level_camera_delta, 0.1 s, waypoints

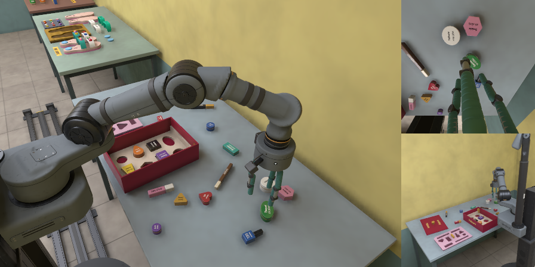R 191 666 544, -2 100 -1, 99 2 -13, 62. Base. Camera 755, 0 63 78, 100 0 0

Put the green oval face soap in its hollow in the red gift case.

R526532487501501498500 B500500500
